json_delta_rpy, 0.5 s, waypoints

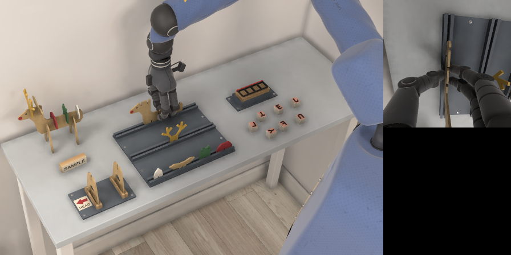R 753 -153 37, -8 3 -100, -93 36 8, 5, tips 0 -15 174, 15 13 176, -15 13 176. Camera -151 1002 1416, 40 -59 -70, -79 -61 5

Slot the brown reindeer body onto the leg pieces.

{"arm": {"position": {"x": -0.1, "y": 0.2, "z": -2.0}, "rotation": {"roll": 0.4, "pitch": 0.1, "yaw": 0.0}, "thumb": {"thumb_x": 0.0, "thumb_y": -0.2, "thumb_z": 2.3}, "index": {"index_x": 0.0, "index_y": -0.1, "index_z": 1.7}, "middle": {"middle_x": 0.0, "middle_y": -0.5, "middle_z": 1.8}}}
